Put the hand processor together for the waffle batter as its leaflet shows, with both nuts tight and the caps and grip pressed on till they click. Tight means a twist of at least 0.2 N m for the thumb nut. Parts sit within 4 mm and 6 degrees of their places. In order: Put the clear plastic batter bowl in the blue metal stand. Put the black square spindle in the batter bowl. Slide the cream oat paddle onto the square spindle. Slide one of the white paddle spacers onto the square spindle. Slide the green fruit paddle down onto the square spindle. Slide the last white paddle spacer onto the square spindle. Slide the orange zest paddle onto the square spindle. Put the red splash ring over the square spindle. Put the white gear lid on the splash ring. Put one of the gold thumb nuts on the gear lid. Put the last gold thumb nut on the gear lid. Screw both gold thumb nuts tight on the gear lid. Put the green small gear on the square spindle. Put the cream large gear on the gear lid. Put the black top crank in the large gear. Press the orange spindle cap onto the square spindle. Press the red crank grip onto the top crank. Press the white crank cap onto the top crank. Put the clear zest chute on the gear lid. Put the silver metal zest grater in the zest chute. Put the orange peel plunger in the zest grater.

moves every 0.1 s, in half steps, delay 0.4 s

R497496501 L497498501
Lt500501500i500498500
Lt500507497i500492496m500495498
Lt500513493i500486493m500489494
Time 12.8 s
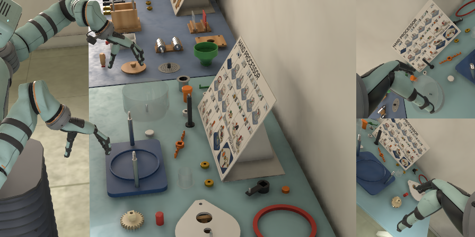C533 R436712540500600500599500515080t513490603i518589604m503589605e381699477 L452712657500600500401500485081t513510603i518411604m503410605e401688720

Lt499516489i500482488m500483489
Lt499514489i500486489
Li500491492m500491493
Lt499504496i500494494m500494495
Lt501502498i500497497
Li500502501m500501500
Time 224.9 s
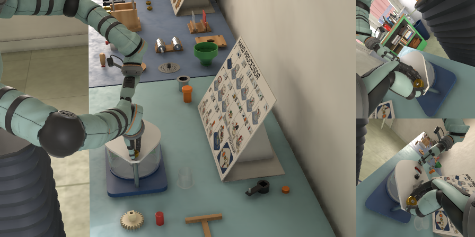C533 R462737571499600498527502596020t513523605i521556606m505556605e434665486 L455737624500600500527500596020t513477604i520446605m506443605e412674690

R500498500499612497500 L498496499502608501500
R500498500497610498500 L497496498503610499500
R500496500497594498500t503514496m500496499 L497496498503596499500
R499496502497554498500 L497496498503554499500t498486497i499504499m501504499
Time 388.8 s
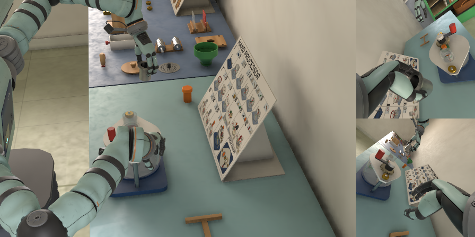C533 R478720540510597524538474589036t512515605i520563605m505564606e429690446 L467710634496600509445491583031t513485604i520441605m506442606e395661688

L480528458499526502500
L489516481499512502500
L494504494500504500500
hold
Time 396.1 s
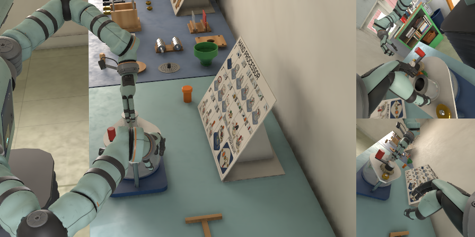C533 R478720540510597524538474589036t512515605i520563605m505564606e429690446 L457727609504600494488507599062t513498605i520423605m505423605e404673687

hold
hold
L497496501
L498496503500498500500t500499500i500502500m500503500
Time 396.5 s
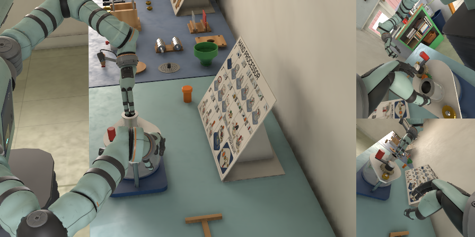C533 R478720540510597524538474589036t512515605i520563605m505564606e429690446 L457721609505600494488507599062t513498605i520423605m505423605e404671687

L504498515501488498500t500497500i500504500m500504500
L515498532500478500500t500500499i499500500m500501500
L528498558502466501500t500495500i500502500m500502500
L541498583503458502500t500499500m500501500
L551500600502454501500t500497500i500501500m500502500e469488510
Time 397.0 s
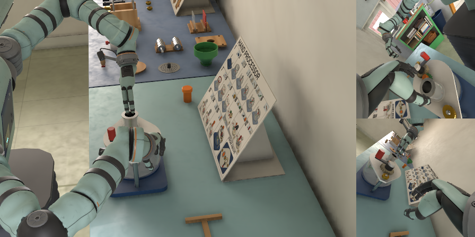C533 R478720540510597524538474589036t512515605i520563605m505564606e429690446 L458721611505600494484507598059t513497605i520425605m505425605e402670687

L555502607502452501500t500499500i500501500m501500500e476490508
L556502613503454502500t499500500
L556504613503454502500t500501500
L556508613502454501500
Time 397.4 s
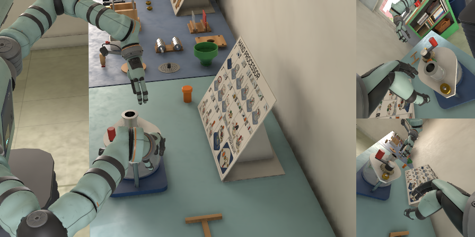C533 R478720540510597524538474589036t512515605i520563605m505564606e429690446 L467722628505600496455506589055t513495605i520427605m505427605e395668690

L558510611502456501500
L558516611503456502500m499500500
L557520609503454502500
L555528607502454501500
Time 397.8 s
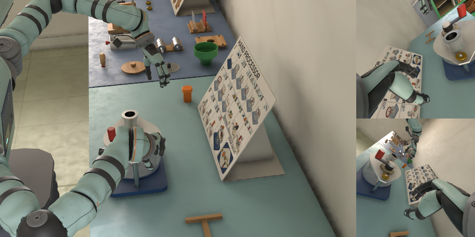C533 R478720540510597524538474589036t512515605i520563605m505564606e429690446 L480723653503600498427504568055t513494605i520427605m506427605e393669691

L553538603503454499500e546522483
L544550585503456499500
L531558565503464499500
L518554538503478499500
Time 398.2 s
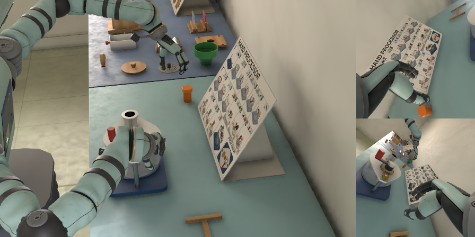C533 R478720540510597524538474589036t512515605i520563605m505564606e429690446 L492728678501600499408501540055t513495605i520427605m505427605e399673689

L509542516503490499500
L503524502
hold
hold
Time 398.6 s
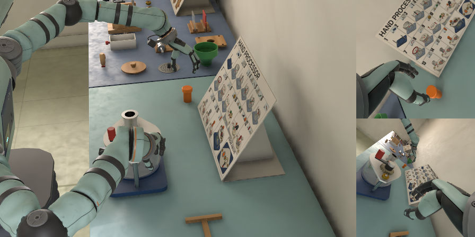C533 R478720540510597524538474589036t512515605i520563605m505564606e429690446 L500741693500600499401500515055t513495605i520427605m505427605e407680686

hold
hold
hold
hold
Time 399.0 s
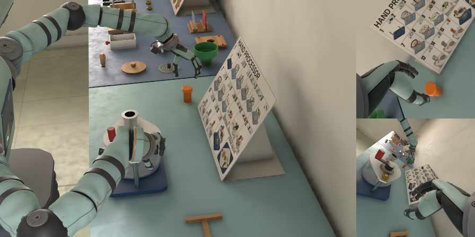C533 R478720540510597524538474589036t512515605i520563605m505564606e429689446 L501744694500600500401500514055t513495605i520427605m505427605e408682686

L498494496
hold
L497496498
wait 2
L496520502
L493542503
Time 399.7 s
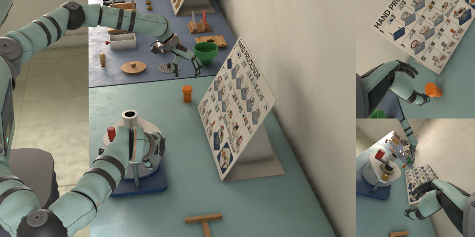C533 R478720540510597524538474589036t512515605i520563605m505564606e429690446 L501744694500600500401500514055t513495605i520427605m505427605e408681686

L494548501
L497542501
L498534499500500500500
L497524498
L497510498
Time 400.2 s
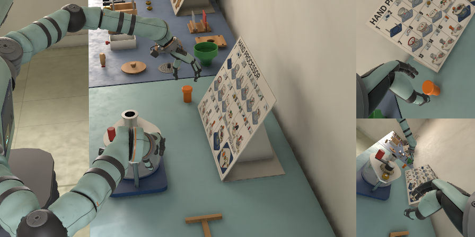C533 R478720540510597524538474589036t512515605i520563605m505564606e429690446 L500750694500600500401500514055t513495605i520427605m505427605e409686685

hold
hold
Lt500497500i500502500m500503500
Lt500495500i500504500m500505500
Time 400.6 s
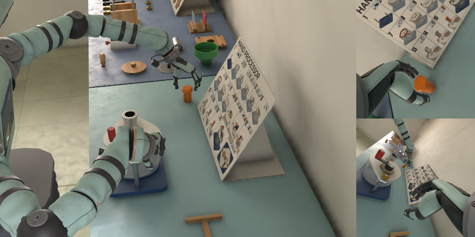C533 R478720540510597524538474589036t512515605i520563605m505564606e429690446 L500758694500600500401500514055t513495605i520427605m505427605e410690685

Li500504500
Lt500495500i500505500m500505500
Lt500496500i500505500m500505500
Lt500496500i500505500m500505500
Lt500496500i500505500m500505500
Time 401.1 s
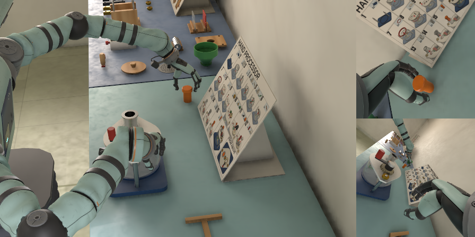C533 R478720540510597524538474589036t512515605i520563605m505564606e429690446 L500758694500600500401500514049t513492605i520430605m505430605e410690685

Lt500496500i500505500m500505500
Lt500496500i500506500m500505500
Lt500501500i500501500m501502500
Lt500495499i500502499
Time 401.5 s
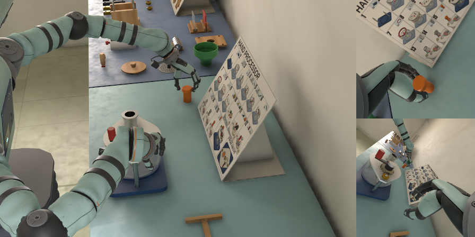C533 R478720540510597524538474589036t512515605i520563605m505564606e429690446 L500758694500600500401500514038t513487605i520436606m505436605e410690685

Lt500490498i500504499m500503499
Lt501486498i499506499m500505498
hold
L497492498t501487498i499507499m500507498
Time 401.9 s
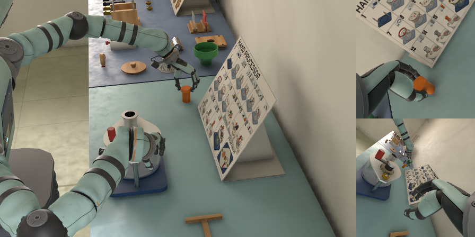C533 R478720540510597524538474589036t512515605i520563605m505564606e429690446 L500758694500600500401500514035t513486605i520439606m505439606e410690685

L497474498
L498452499e502472501
L497432498500502500500
L494414491500504500500
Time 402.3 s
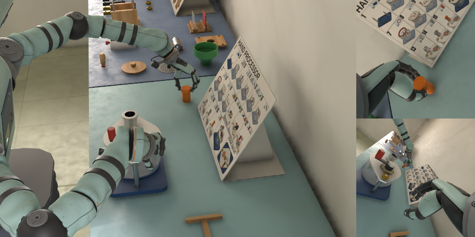C533 R478720540510597524538474589036t512515605i520563605m505564606e429690446 L500758694500600500401500514032t513484604i520439605m506439605e410689685

L488396482502512501500
L481384468502522501500
L473386448502530501500e477448506
L462396431502534504500
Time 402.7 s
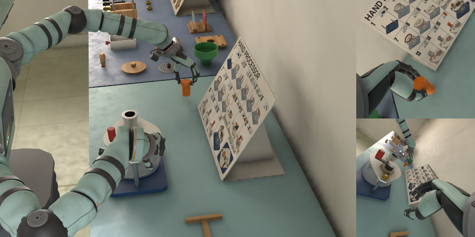C533 R478720540510597524538474589036t512515605i520563605m505564606e429690446 L500747694500600500401500515032t513484604i520440606m506440605e407681686

L453410415502538504500
R498498499 L450426403503542502500
L445442395503544502500
L443454391502544504500
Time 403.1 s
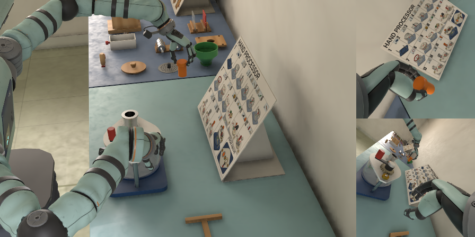C533 R478720540510597524538474589036t512515605i520563605m505564606e429690446 L495723685500600502405499532032t513484604i520440606m506440605e400670688

L441464388502544504500t502487497
L439474384503544502500e499482494
L437482383502544501500
L437488383502546501500
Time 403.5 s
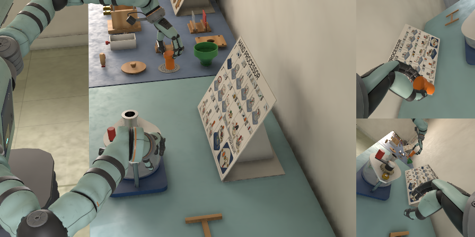C533 R478720540510597524538474589036t512515605i520563605m505564606e429690446 L484708664500600506420496560032t513484604i520440606m506440605e395664689

L437498383504548501500
L439506386504548501500
L444514397503546499500
L451522412500542500500e542500478
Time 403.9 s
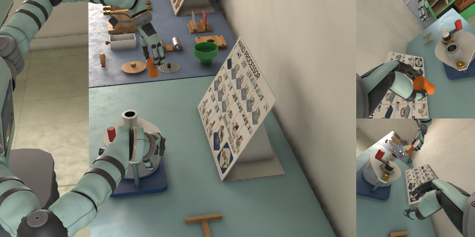C533 R478720540510597524538474589036t512515605i520563605m505564606e429690446 L471704639502600509444494582031t514484604i520439606m506440605e395661688

L465528438500530500500
L479530464500518500500
L488518485500510500500
hold
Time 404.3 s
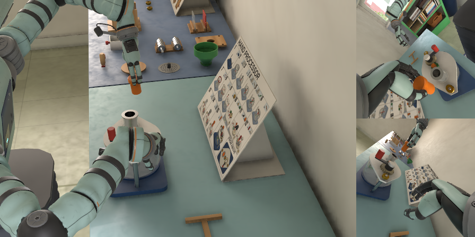C533 R478720540510597524538474589036t512515605i520563605m505564606e429690446 L459706616507599512475490596031t514484604i520439606m506440605e402660684

hold
hold
hold
hold
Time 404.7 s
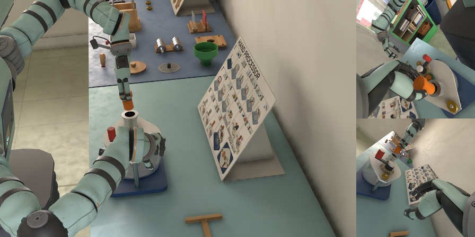C533 R478720540510597524538474589036t512515605i520563605m505564606e429690446 L456711609509599512487489599031t514484604i520439606m506440605e405662683

hold
L499498502
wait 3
L502504497499500502500
L504510493497500505500
L504512498
L501512503
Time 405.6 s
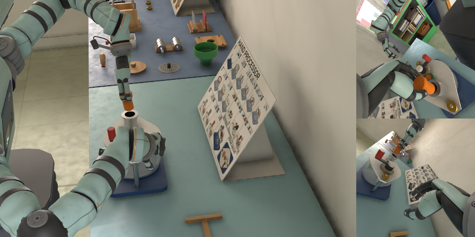C533 R478720540510597524538474589036t512515605i520563605m505564606e429690446 L456711609508599511487490599031t514484604i520439606m506440605e405662683

L499510502
L497506501
L497502498
L495498497
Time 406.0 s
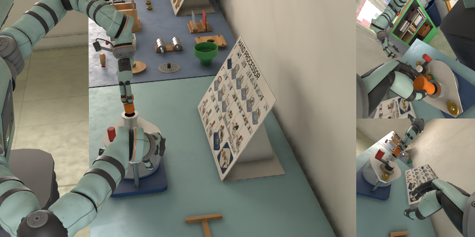C533 R478720540510597524538474589036t512515605i520563605m505564606e429690446 L457714608506599510488491599031t514484604i520439606m506440605e407664683

L493498496
L493498496
L497498501495500504500
L502498504490500508500
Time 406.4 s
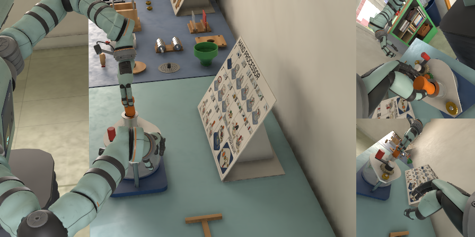C533 R478720540510597524538474589036t512515605i520563605m505564606e429690446 L457716608506599510488491599031t514484604i520439606m506440605e407664683

L504500508489500509500
L504500508490500508500
L503502507491500506500
L501502506492500504500
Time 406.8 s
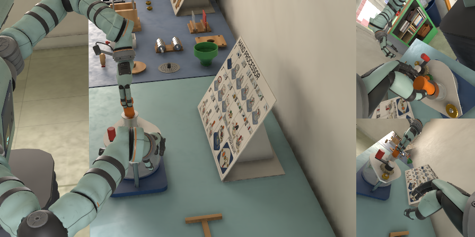C533 R478720540510596524538474589036t512515605i520563605m505564606e429690446 L457716608504600507488493599031t514484604i520439606m506440605e407665683

L499502502
hold
hold
hold
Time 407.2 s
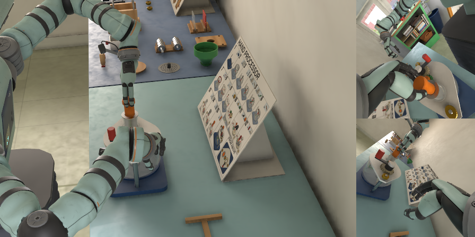C533 R478720540510597524538474589036t512515605i520563605m505564606e429690446 L458717609498600500488500599031t514484604i520439606m506440605e407668684

L497518501502500501500
L498536503
L498534503502500501500
L497522501
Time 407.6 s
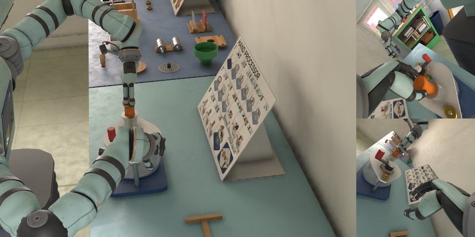C533 R478720540510597524538474589036t512515605i520563605m505564606e429690446 L458717609498600499488501599031t514484604i520439606m506440605e407668684

L497516501
L497512501
L497506501
hold
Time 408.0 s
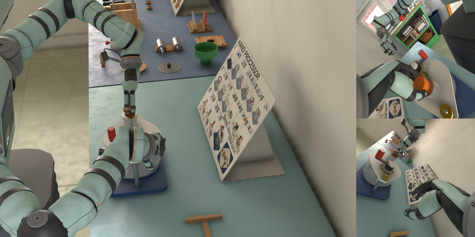C533 R478720540510597524538474589036t512515605i520563605m505564606e429690446 L458725609497600500488500599031t514484604i520439606m506440605e408671684

hold
Lt500494499i500504499m500503499
Lt499500500i500501500m500501500
Lt500501500i500499500m500499500
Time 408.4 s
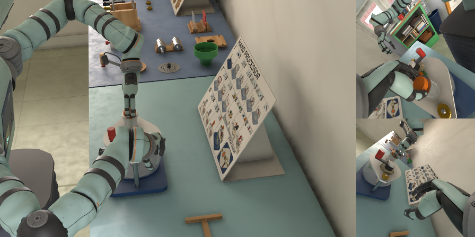C533 R478720540510597524538474589036t512515605i520563605m505564606e429690446 L458727610497600500488500599031t514484604i520439606m506440605e408672684

Lt500501500i500498500m500498500
Lt500501500i500497500m500497500
L498498499t500502500i500497500m500496500
Lt500507500i499490500m500490500
Lt500506500i499492500m500489500
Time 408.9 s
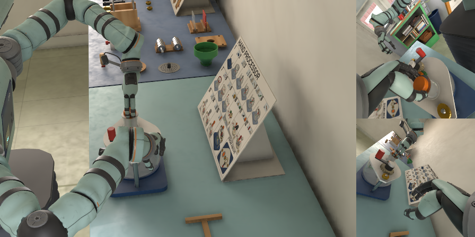C533 R478720540510597524538474589036t512515605i520563605m505564606e429690446 L458727610497600500488500599034t513486604i521439606m505440605e408672684

Lt500503500i500495500
Lm500499500
Li500501500
hold
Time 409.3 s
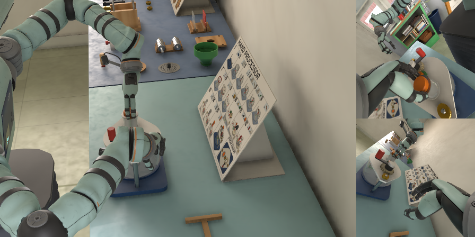C533 R478720540510597524538474589036t512515605i520563605m505564606e429690446 L458727609497600500488500599048t513491604i520430606m506430605e408672684

L497490501
L497478501
L497468501
L498462499
L498470499
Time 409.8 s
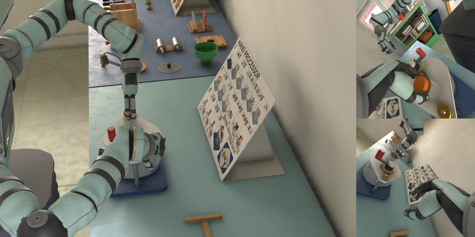C533 R478720540510597524538474589036t512515605i520563605m505564606e429690446 L458726609497600500488500599050t513492604i520430606m505429605e408672684

L497486501
hold
hold
L499478509497490501500t499503500i500497500m500498500
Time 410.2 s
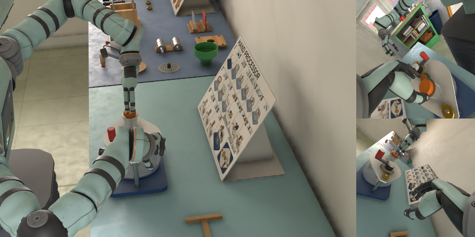C533 R478720540510597524538474589036t512515605i520563605m505564606e429690446 L458720609497600500488500599049t513492604i520430606m505429605e407669684

L500462522494480498500t499508500i500491500m500492500e471480511
L504460548491466496500t500514500i500486500m500487500
L506464574489450495500t500512500i500488500m500488501
L509474598488442492500m500493500
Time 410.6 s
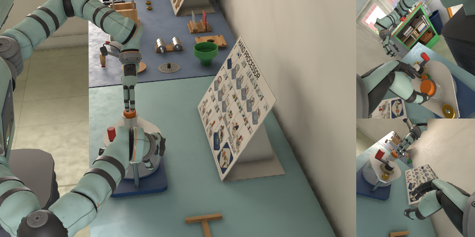C533 R478720540510597524538474589036t512515605i520563605m505564606e429690446 L458718610497600499485500599050t513492604i520429606m505429605e406668685

L510486613488438489500m500497500
L511498619488434489500
L510508613489436488500
L509522598493442488500
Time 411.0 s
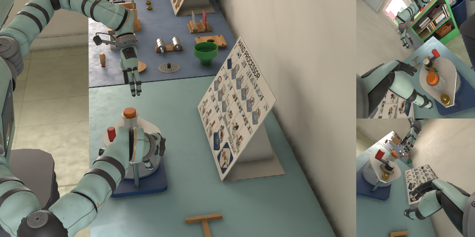C533 R478720540510596524538474589036t512515605i520563605m505564606e429690446 L460710625503600491452509587079t513506604i520414605m506415606e389665691

L507532579496448488500
L504538551498464492500
L500536524501480496500
L500522510
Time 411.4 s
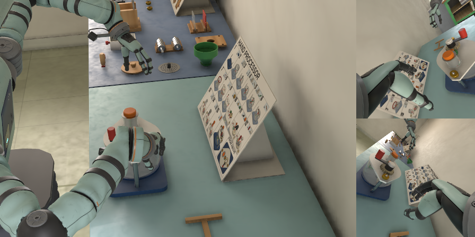C533 R478720540510597524538474589036t512515605i520563605m505564606e429690446 L463713650517598487419521554080t513507604i520414606m506414605e369664694

L499504502501498498500
hold
hold
hold
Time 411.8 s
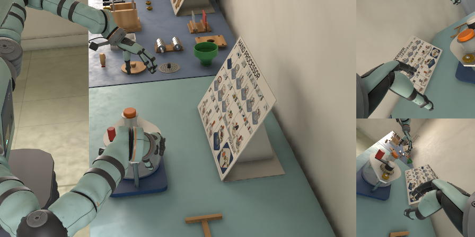C533 R478720540510597524538474589036t512515605i520563605m505564606e429690446 L464720658523597490411525538080t513507604i520414606m506414605e366664694

hold
hold
hold
hold
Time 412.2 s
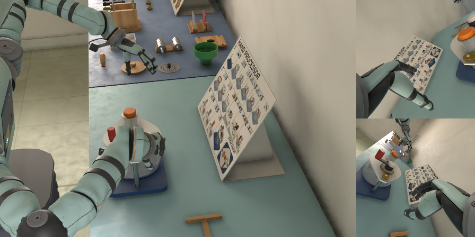C533 R478720540510597524538474589036t512515605i520563605m505564606e429690446 L464720658524597490411526538080t513507604i520414606m506414605e366664694

hold
hold
hold
hold
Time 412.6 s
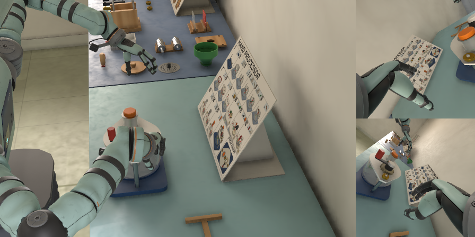C533 R478720540510597524538474589036t512515605i520563605m505564606e429690446 L464720658524597490411526538080t513507604i520414606m506414605e366664694

hold
hold
hold
hold
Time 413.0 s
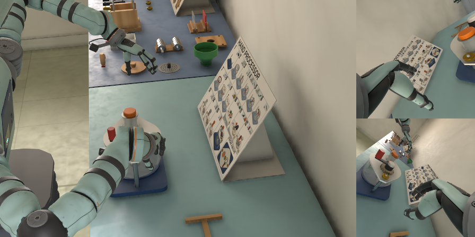C533 R478720540510597524538474589036t512515605i520563605m505564606e429690446 L464720658524597490411526538080t513507604i520414606m506414605e366664694

done
